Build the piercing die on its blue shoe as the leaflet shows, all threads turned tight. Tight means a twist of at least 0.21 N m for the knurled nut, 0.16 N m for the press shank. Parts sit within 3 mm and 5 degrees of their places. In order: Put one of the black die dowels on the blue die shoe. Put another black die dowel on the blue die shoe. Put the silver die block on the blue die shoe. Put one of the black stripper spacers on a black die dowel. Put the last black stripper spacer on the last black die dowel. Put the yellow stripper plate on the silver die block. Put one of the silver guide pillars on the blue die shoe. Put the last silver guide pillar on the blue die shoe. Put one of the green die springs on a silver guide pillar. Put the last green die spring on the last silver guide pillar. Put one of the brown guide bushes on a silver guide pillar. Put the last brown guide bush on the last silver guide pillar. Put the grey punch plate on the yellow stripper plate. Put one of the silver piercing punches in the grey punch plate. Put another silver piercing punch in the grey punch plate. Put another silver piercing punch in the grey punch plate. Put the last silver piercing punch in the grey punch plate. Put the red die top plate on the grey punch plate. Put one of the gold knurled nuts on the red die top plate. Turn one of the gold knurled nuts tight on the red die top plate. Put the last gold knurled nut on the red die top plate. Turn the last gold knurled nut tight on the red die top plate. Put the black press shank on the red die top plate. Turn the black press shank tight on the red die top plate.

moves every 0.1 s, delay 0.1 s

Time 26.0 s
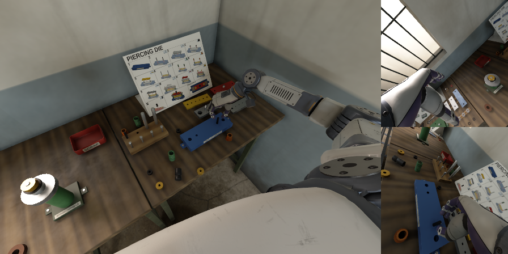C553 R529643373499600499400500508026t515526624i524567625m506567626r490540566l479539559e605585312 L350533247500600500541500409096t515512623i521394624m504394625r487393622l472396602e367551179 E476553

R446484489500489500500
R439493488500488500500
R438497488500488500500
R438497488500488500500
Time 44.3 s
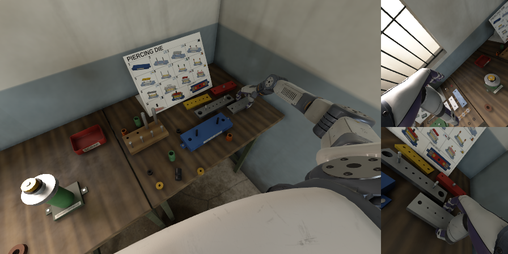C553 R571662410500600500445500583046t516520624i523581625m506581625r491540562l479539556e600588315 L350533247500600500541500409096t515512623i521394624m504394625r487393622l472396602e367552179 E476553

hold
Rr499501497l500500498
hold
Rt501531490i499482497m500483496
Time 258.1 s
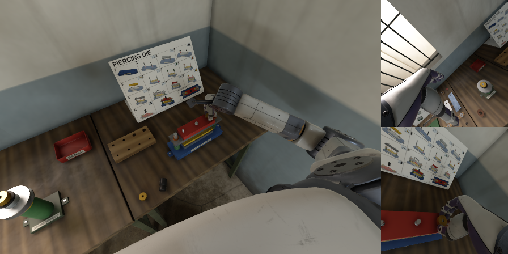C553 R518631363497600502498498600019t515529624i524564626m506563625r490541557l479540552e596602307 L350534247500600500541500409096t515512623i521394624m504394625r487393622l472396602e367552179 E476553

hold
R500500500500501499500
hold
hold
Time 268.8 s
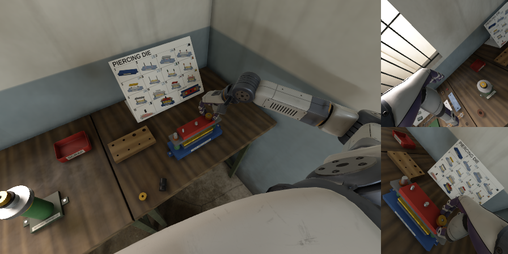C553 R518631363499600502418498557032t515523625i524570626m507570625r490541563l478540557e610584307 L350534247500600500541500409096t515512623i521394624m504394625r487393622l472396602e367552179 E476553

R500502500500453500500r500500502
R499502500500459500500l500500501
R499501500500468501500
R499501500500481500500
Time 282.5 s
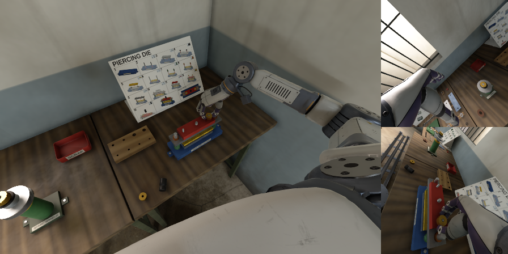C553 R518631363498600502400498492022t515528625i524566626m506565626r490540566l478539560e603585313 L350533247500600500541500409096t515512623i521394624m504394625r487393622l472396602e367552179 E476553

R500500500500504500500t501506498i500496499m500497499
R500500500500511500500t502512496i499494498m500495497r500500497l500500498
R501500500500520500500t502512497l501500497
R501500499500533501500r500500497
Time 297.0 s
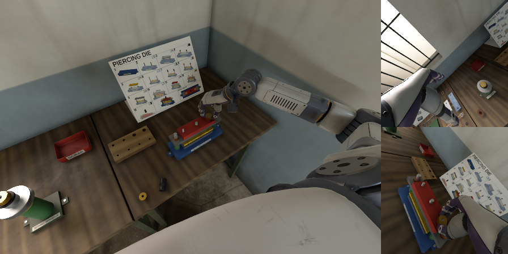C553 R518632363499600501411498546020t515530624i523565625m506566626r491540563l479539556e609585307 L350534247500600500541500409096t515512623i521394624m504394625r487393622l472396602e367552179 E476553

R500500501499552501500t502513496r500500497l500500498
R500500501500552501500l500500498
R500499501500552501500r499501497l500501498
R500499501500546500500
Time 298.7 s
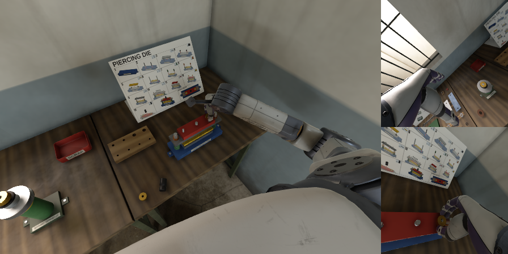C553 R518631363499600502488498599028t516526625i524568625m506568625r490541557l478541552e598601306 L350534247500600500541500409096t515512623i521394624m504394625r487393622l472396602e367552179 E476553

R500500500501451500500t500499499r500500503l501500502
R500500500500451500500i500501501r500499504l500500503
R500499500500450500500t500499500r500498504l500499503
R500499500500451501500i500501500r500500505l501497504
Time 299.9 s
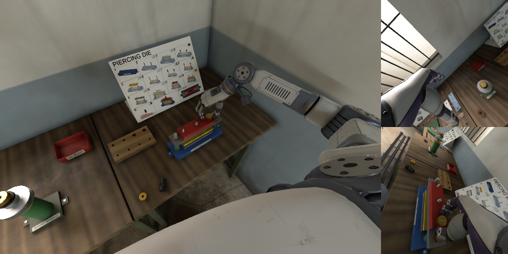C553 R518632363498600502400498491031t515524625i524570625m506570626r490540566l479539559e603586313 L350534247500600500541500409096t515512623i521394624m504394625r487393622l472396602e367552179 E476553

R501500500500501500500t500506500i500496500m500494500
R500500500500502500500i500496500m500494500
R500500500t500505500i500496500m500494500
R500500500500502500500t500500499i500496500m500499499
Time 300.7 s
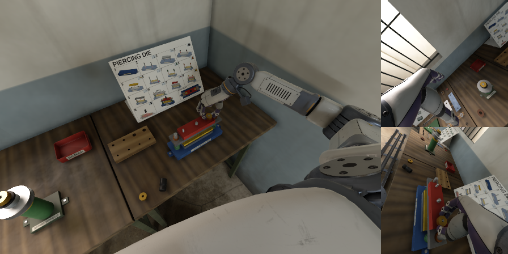C553 R518632363498600502400498498022t515527624i524564626m506565625r490540566l479539559e604586312 L350534247500600500541500409096t515512623i521394624m504394625r487393622l472396602e367552179 E476553

R501501500500543501500i499496498m500493497e514501483
R500501500500548501500t501512497i499494498m499491497r500500497l501501498e506518480
R500501500499551501500t501511497r500500497l500500498
R500500500499553501500t501512497l500500498e488532488
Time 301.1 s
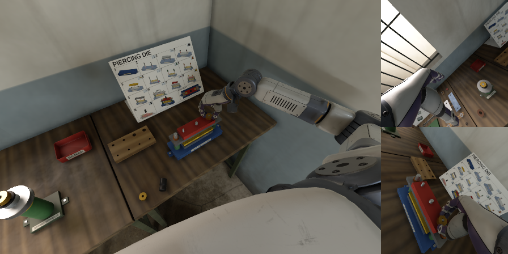C553 R518632363499600502412498547020t515530624i524564625m506565626r490540562l479540556e609587307 L350534247500600500541500409096t515512623i521394624m504394625r487393622l472396602e367552179 E476553

R500500501500553501500t501514496i499494498m500491497r500500497l500500498
R501500501500547501500i499493498m500490497l500501498
R501500501500538500500t501515496r500501497l500501498
R501500501500523500500l500501498
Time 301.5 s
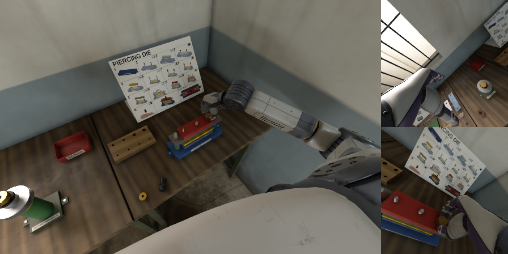C553 R518632363498600502461497592020t515529624i524564625m506564626r491540559l479540553e603599303 L350533247500600500541500409096t515512623i521394624m504394625r487393622l472396602e367552179 E476553

R500500501500510500500t500510497i499496499m500493497
Rt500511497r499501499l500501499
R501500500t500513497i499496499m500493497
Rt500513497r499501499
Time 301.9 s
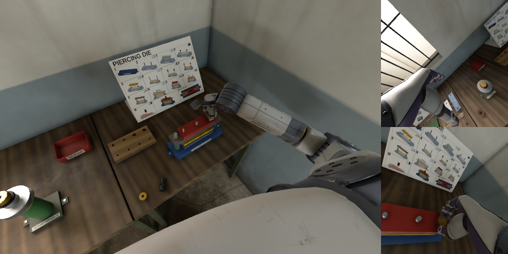C553 R518632363498600502480497598020t515528625i524563625m506564626r490541557l478541551e598604303 L350533247500600500541500409096t515512623i521394624m504394625r487393622l472396602e368552179 E476553

R501500500500498499500t500507499i500498500m500496499
R501499501500495499500t500500499i500499500m500499500r501500500
R501499501500488500500t500498500i500502500m500502500
R501498500500479500500t500496500i500504500m500504500
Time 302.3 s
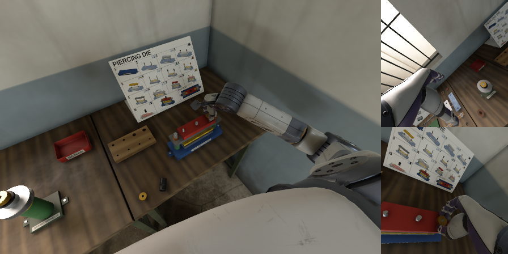C553 R518631363499600502478498597021t516528625i524564626m507564626r490542556l478542551e599603304 L350534247500600500541500409096t515512623i521394624m504394625r487393622l472396602e368552179 E476553

R501498500500469500500t499495500i500506500m500507500r500499502l500499501
R500499499500460499500i500504500m500505500r499499504l501497503
R500500500501454500500t499499500m500502499l500499504
R499501500501452500500r500499506l500500504
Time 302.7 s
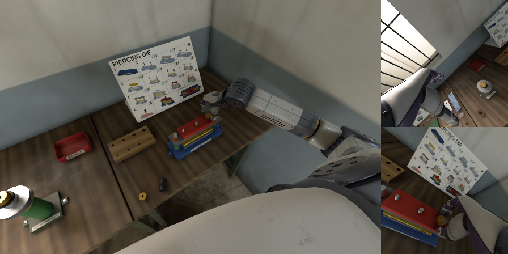C553 R518631363499600501444498583033t515523625i524570626m507570626r490541558l478540552e605595304 L350533247500600500541500409096t515512623i521394624m504394625r487393622l472396602e367552179 E476553

R500500501501454501500l500499503
R499501501500460501500r500500504l500500502
R499501501500470501500l500500502
R499501499500484501500r500500502
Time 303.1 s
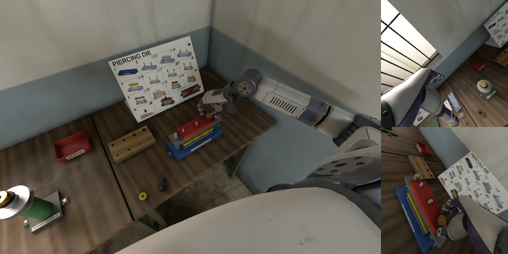C553 R518631363499600502407498537032t515523625i524570625m507570625r490540564l478539557e608587307 L350533247500600500541500409096t515512623i521394624m504394625r487393622l472396602e367552179 E476553

R500500499500494500500r500500501l501499502
Rl501500501
R500500500500500500500l501500501
Rt500506500i500495500m500495500l500500501
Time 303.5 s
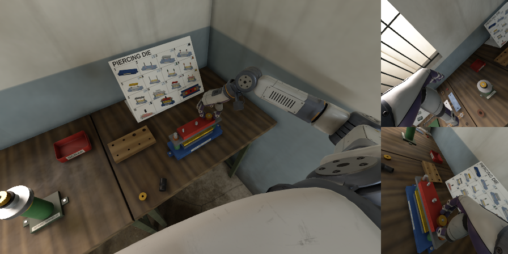C553 R518632363498600502403498523032t515523625i524570625m507570625r490540566l479539559e607587308 L350533247500600500541500409096t515512623i521394624m504394625r487393622l472396602e367552179 E476553

R500500501500501500500
R500500500500502500500t500507500i500494500m500495500
R500500500500502500500t501507499i500499500m500495500
R500500500500502500500t501501500m500495500
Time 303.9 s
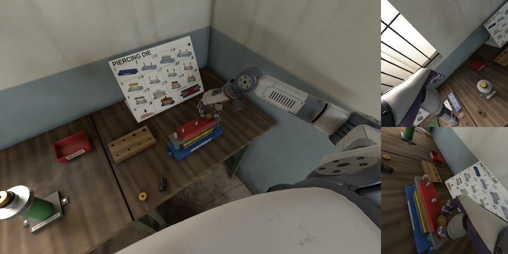C553 R518632363498600502403498524023t514528625i524566626m507566625r490540566l479539560e607587308 L350533247500600500541500409096t515512623i521394624m504394625r487393622l472396602e367552179 E476553

Rt502512496i499493498m499495498r500500499l500500499
R500501500500502500500t503523492i498487496m499491495r500500497l500500497
R500500499500507500500t503527491i498486496m499489495l501500497
R500500499500513500500t503525491r500500497
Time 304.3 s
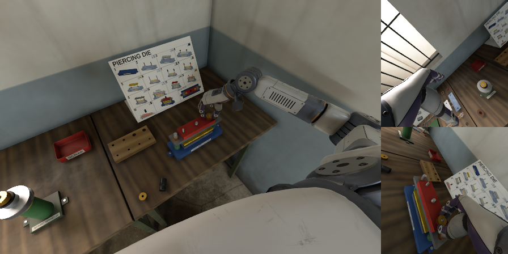C553 R518632363498600502404498527019t515530624i524565625m506563625r490540565l478539559e607587308 L350533247500600500541500409096t515512623i521394624m504394625r487393622l472396602e367552179 E476553

R500500500500516500500m500490496r500500497l501501498
R499500500500517501500r500500497l501500498
R499500500500517501500r500500497l500500498
R500500500500517500500r500500497l500500498
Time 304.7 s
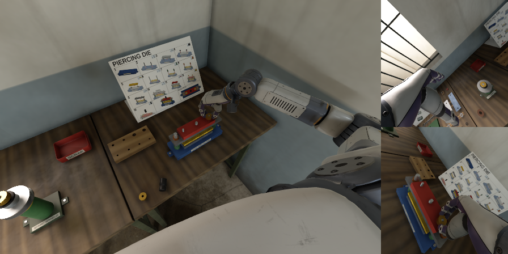C553 R518632363498600502410498544018t513531624i524564625m506563625r490540561l479540555e609587307 L350533247500600500541500409096t515512623i521394624m504394625r487393622l472396602e367552179 E476553

R500500500499517500500t506528489i497486495m499488494l500500498
R500500500499517500500t507529488i497485495m499487494r500501498l500501498
R500500501500517500500t507529488l500501498
R500499501500517500500t508531487i497484494m499486494r499501499
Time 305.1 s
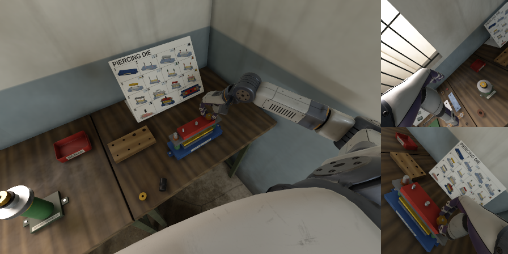C553 R518632363498600501423498563018t512531624i524564625m506563625r491540558l479540553e609588305 L350533247500600500541500409096t515512623i521394624m504394625r487393622l472396602e367552179 E476553

R500500501500517500500r499501499l500501499
R500500500500517500500t508532486i497482493m500486493
R500500500500517500500r500501499
R500500500500517500500t507534485m500486493r500501499
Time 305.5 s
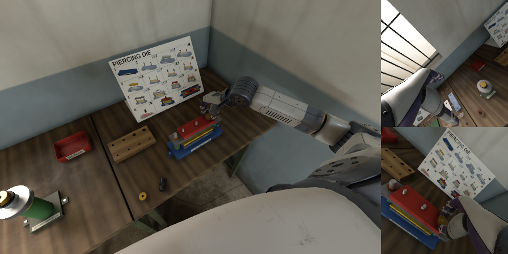C553 R518632363498600502439498579017t514531624i524564625m505563625r490541557l478541551e607592304 L350533247500600500541500409096t515512623i521394624m504394625r487393622l472396602e367552179 E476553

R499500500500517500500r500502499
R499499500500517500500
R500499500499517500500
R500500501499517500500
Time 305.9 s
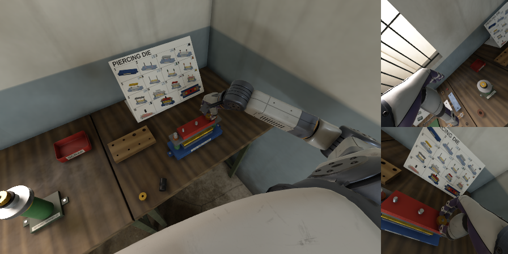C553 R518632363498600502458497591017t512531624i525563625m506563625r490543556l478542551e604597304 L350533247500600500541500409096t515512623i521394624m504394625r487393622l472396602e367552179 E476553

R500500501500518500500
R500499500500518500500
R500499500500517500500t510534484i496482493
R500500501500516500500
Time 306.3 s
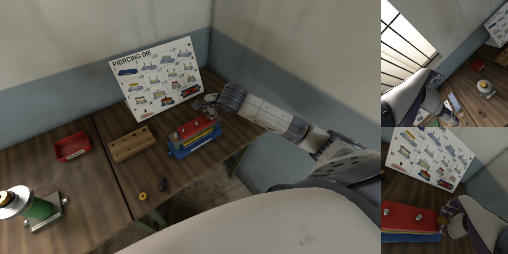C553 R518632363498600502480498598017t512531624i525563625m506563625r490543556l478542551e599602304 L350533247500600500541500409096t515512623i521394624m504394625r487393622l472396602e367552179 E476553

R500500501500511500500
R500499500500506500500
hold
Rt512534485
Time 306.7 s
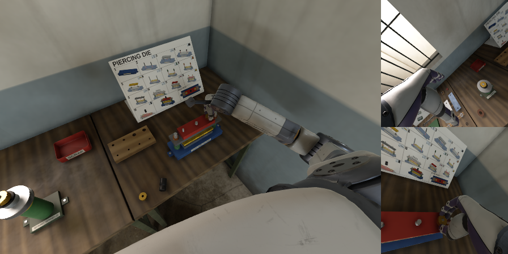C553 R518632363498600502495498600017t511531624i524563625m506564625r490543556l478542551e594606305 L350533247500600500541500409096t515512623i521394624m504394625r487393622l472396602e367552179 E476553

hold
R501499501500498500500t507520494i498490497m499491497
R501499501500495500500t501502500i500499500m500499500
R501498501500489500500t500498500i500502500m500502500
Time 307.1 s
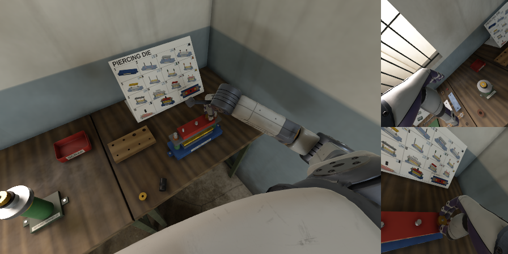C553 R518632363498600502493498600018t511530624i524563625m506564625r490543556l478542551e595605305 L350533247500600500541500409096t515512623i521394624m504394625r487393622l472396602e367552179 E476553

R500498500500480499500t500497500i500504500m500504500
R500498500500467499500t500493499i500507500m500508500r500499502l500499501
R500500499501454499500t502494499i499505500m500504500r500497503
R501500500501446500500t503497500i499502500r500497505l501498505e532456502
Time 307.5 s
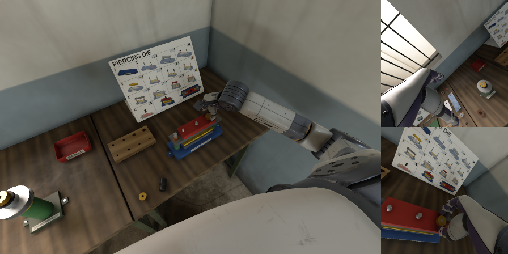C553 R518631363499600501463498593030t511525624i525569625m506570625r490542557l478541552e600600304 L350533247500600500541500409096t515512623i521394624m504394625r487393622l472396602e367552179 E476553

R501501500501446500500r500499506l501499503
R501500501501450501500r500500505
R499501500500457501500t501501500r500501503l500500502
R499501501500465501500r500500502
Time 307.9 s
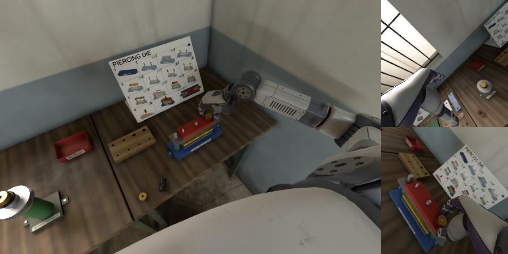C553 R518632363499600502412498548032t514523624i524570625m506570625r490540564l479540555e609587306 L350534247500600500541500409096t515512623i521394624m504394625r487393622l472396602e367552179 E476553

R499502500500478500500r500500502
R500501500l500500502
hold
Rl500500502
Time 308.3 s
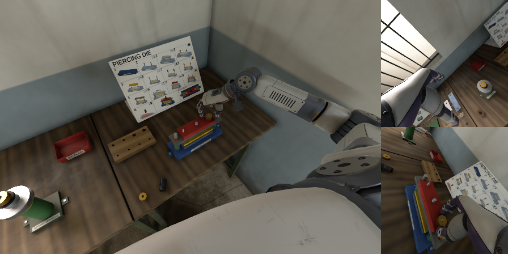C553 R518632363498600502403498524031t514523624i524570625m506570625r490540566l478539558e607586309 L350534247500600500541500409096t515512623i521394624m504394625r487393622l472396602e367552179 E476553

hold
Rt501504500i500495500m500496500
R500500500500501500500
R500500500500502500500t500504500i500495500m500496500
Rt500503500m500496500
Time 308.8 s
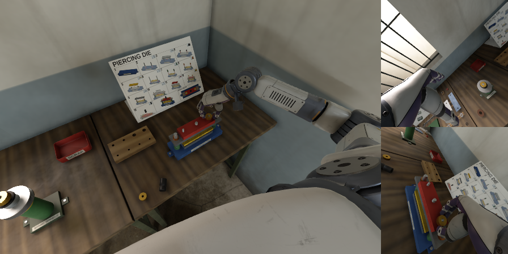C553 R518632363498600502403498524025t515526624i524566626m506567625r490540566l478539559e607586309 L350534247500600500541500409096t515512623i521394624m504394625r487393622l472396602e367552179 E476553

R500500500500502500500t500503500i500500499m500496500
R500501500500502500500t500505499i500496499m500498499
R501501500500505500500t502518494i499490497m500492496r500500498l501500498
R501500500500510500500t503529489i498484495m500487494r500500497
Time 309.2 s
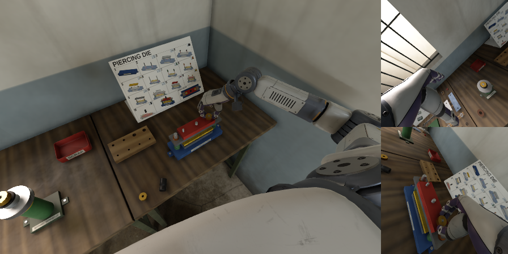C553 R518632363498600502404498527022t515528624i524565625m506565625r490540566l478539559e607586309 L350534247500600500541500409096t515512623i521394624m504394625r487393622l472396602e367552179 E476553

R500500500500515500500t504532486i497483494m499485493r500500497l501501497
R500499500500517501500i496482494m499484493r500500497
R500499500500517501500t506531487r500500497l500500498
R500499501500517500500r500500497l500500498
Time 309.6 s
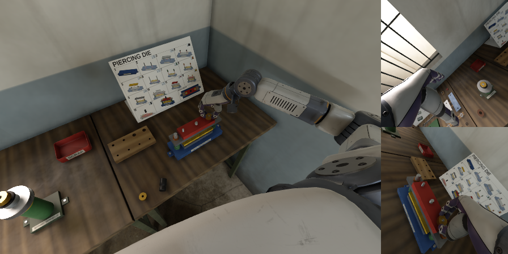C553 R518632363498600502409498542017t512531623i524563625m505564624r490540562l479540556e609586307 L350534247500600500541500409096t515512623i521394624m504394625r487393622l472396602e367552179 E476553

R500500502500517500500t509531487r500500497l500500498
R501500502499518500500
R501500501499518500500t511531486r500501497l500501498
R500500500500517500500
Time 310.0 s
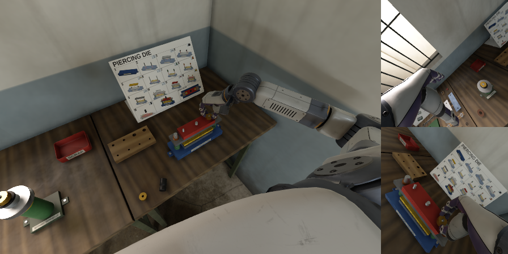C553 R518632363498600502421497561017t510531623i524563625m506563624r490540559l479540554e609587306 L350534247500600500541500409096t515512623i521394624m504394625r487393622l472396602e367552179 E476553

R500500500500517500500t512531486i497482493l500501498
R500500500500517500500t513531486r499501499
R500500500500515500500
R500500500500511500500t515531486r500501499
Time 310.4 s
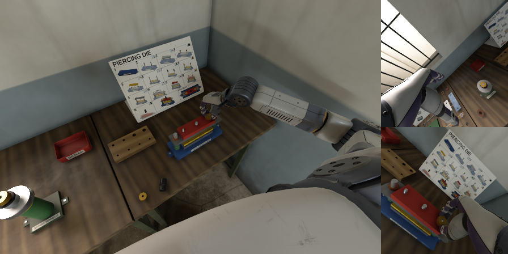C553 R518632363498600502437497577016t509531623i524563625m506563624r490541557l478542551e608590305 L350534247500600500541500409096t515512623i521394624m504394625r487393622l472396602e367552179 E476553

R500499500500508500500
R500499500499507500500e498501502
R500500500500507500500t517532486r500501500
R500500500500506500500
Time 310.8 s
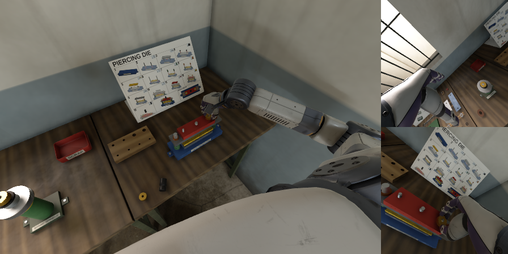C553 R518632363498600502446497584016t509532623i524563625m506563624r490542556l478542551e607592305 L350534247500600500541500409096t515512623i521394624m504394625r487393622l472396602e367552179 E476553

R500500499500506500500
R499499499499506500500
R499500499500507500500t518532485i497481493
R499500499500507500500
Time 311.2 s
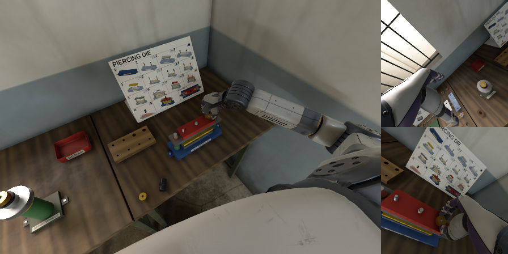C553 R518632363498600502453497588016t509532623i524563625m506562624r490543556l478542551e606593305 L350534247500600500541500409096t515512623i521394624m504394625r487393622l472396602e367552179 E476553

R499499499500506500500
R498499499499506500500t518532485i494480492m500489495
R498500499499508500500
R498500499500513500500
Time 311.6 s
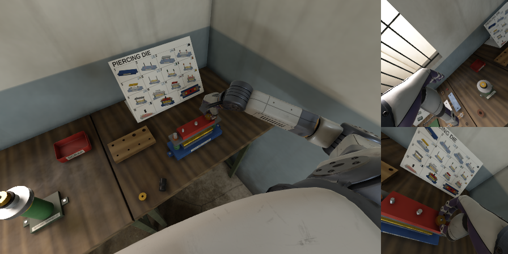C553 R518632363498600502460497592014t510532623i526563625m506560623r490543556l478542551e604595305 L350534247500600500541500409096t515512623i521394624m504394625r487393622l472396602e367552179 E476553

R497499498500514500500t519532485i497478491m500491496
R496499497499511500500t514529486i498476491m500500501
R495499498499507500500t513525488m500499500
R495500498500506500500
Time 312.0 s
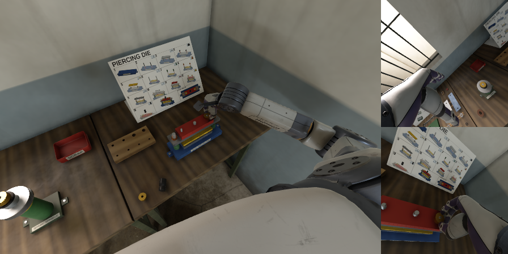C553 R519632363498600502475498597008t515536622i524567626m506551620r490543556l478542551e601598305 L350533247500600500541500409096t515512623i521394624m504394625r487393622l472396602e367552179 E476553

R495499498500506500500
R496499498500506501500
R496499498499508501500
R496500498499512501500
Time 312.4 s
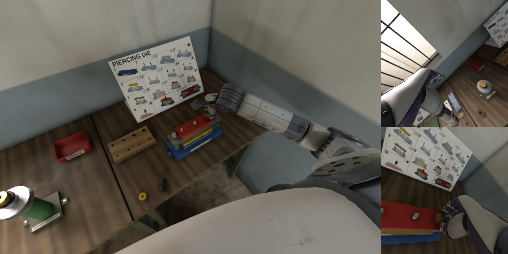C553 R519632363499600502482498598007t514536622i521567626m506550619r490543556l478542551e599600305 L350533247500600500541500409096t515512623i521394624m504394625r487393622l472396602e367552179 E476553

R493499497499511501500t510524489i500473490m500496499
R493499497500506500500
Rt501524488i498477492
hold
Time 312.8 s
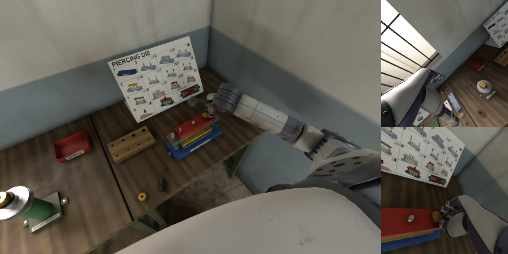C553 R520632364499600502496498600000t519544620i528562626m506547619r490543556l478542551e596602305 L350533247500600500541500409096t515512623i521394624m504394625r487393622l472396602e366552179 E476553

Rt500512494i493483493m500497499
hold
R498498498500500500500i495482493
Rt502512493i496480492m500499501
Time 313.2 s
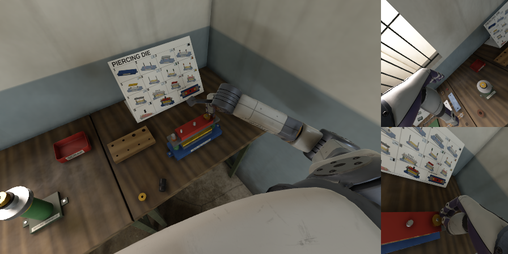C553 R520632364499600502497497600000t517555617i524557625m505544617r490543556l478542551e595603305 L350533247500600500541500409096t515512623i521394624m504394625r487393622l472396602e367552179 E476553

Rt502513493m500499502
hold
Rt503514492i499479491m500499501
R500500500500500500500t503515492
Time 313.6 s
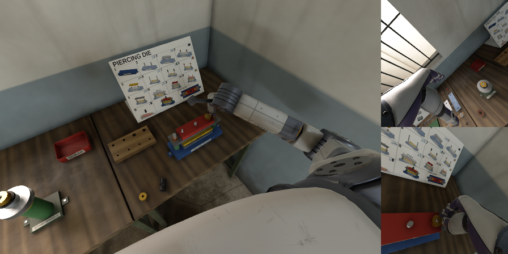C553 R520632365499600503498497600000t516554618i520557626m505542617r490543556l478542551e596603306 L350534247500600500541500409096t515512623i521394624m504394625r487393622l472396602e367552179 E476553

hold
Rt503514491i502479492m499500501
Rt503514490
Rt503513490i501480492
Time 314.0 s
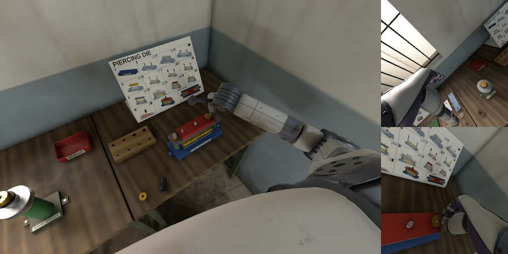C553 R521632365499600503498497600000t516553618i519558626m505541617r490543556l478542551e597603306 L350534247500600500541500409096t515512623i521394624m504394625r487393622l472396602e367552179 E476553

Ri498482493
Rt503510492
Ri495487494
R499499499500500500500t502507495m500499500
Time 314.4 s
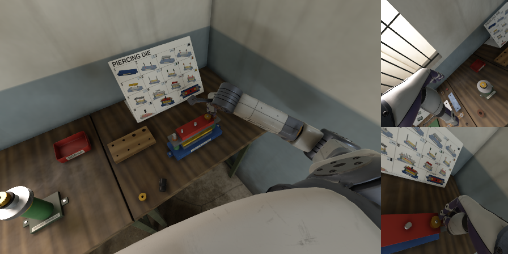C553 R521632365499600503498497600000t515558614i524552625m504542618r490543556l478542551e596602305 L350534247500600500541500409096t515512623i521394624m504394625r487393622l472396602e367552179 E476553

Rt502507495i497487495
Rt502506494i498487495
hold
Ri497488495
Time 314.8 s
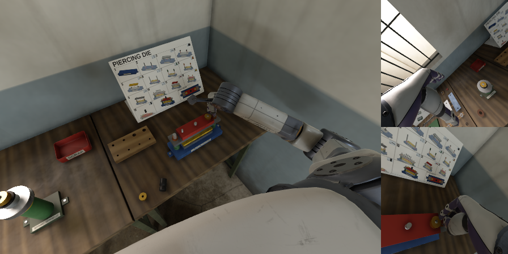C553 R521632366499600503499497600000t515557613i524552625m504542619r490543556l478542551e596602306 L350534247500600500541500409096t515512623i521394624m504394625r487393622l472396602e367552179 E476553

hold
Rt501506496i497490496
R497500496t501504497i497491496
R493500492499498501500t500493502i499501500m501509504r500499502l500499501
R489500489498496501500t498473508i500518504m501524507r500498506l501498505
